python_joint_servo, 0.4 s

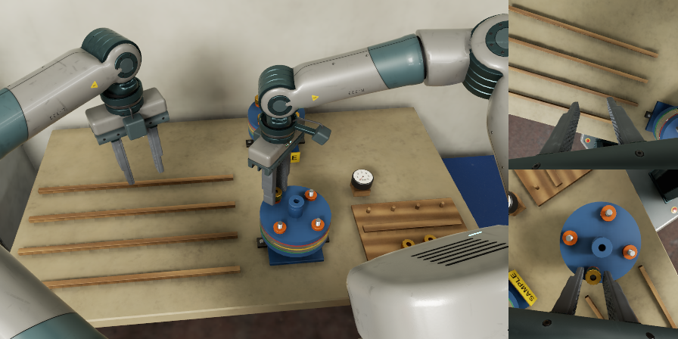R joints 115 10 -109 97 -66 73 34, 554 37 984, 0 0 -100, -71 70 0, 35. L joints 115 49 -100 101 -72 95 -107, 586 297 1062, 0 0 -100, 36 -93 0, 50. Torso joints 641. Camera -33 176 1688, 68 -11 -73, -17 -99 -1
right.servo_j([2.010, 0.166, -1.911, 1.695, -1.156, 1.282, 0.597])
right.gripper.move(0.035)
left.servo_j([2.008, 0.851, -1.745, 1.769, -1.261, 1.666, -1.869])
left.gripper.move(0.050)
torso.move(0.641)

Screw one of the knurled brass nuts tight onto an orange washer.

right.servo_j([1.916, 0.193, -1.787, 1.696, -1.250, 1.391, -0.415])
